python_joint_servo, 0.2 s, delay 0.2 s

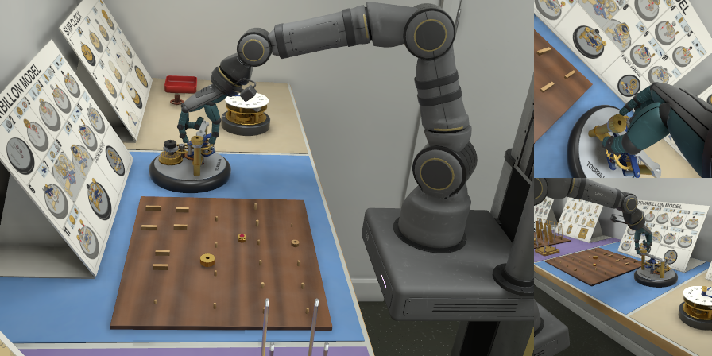R joints 35 11 25 97 1 37 -9, 541 -77 961, -1 0 -100, 100 -5 -1, 25, tips 12 12 104, 12 64 105, 6 36 62. Torso joints 435. Base. Camera 509 1034 1477, -9 -88 -47, -100 6 6
arm.servo_j([0.613, 0.191, 0.442, 1.692, 0.010, 0.645, -0.158])
arm.gripper.move(0.025)
arm.move_thumb(0.012, 0.012, 0.104)
arm.move_index(0.012, 0.064, 0.105)
arm.move_middle(0.006, 0.036, 0.062)
torso.move(0.435)
base.move(0.000, 0.000, 0.000)

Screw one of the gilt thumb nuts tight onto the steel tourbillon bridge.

arm.servo_j([0.831, 0.418, 0.624, 1.448, 0.325, 0.969, -1.063])
arm.gripper.move(0.026)
arm.move_index(0.013, 0.066, 0.105)
arm.move_middle(0.006, 0.037, 0.061)
base.move(0.000, 0.000, 0.001)
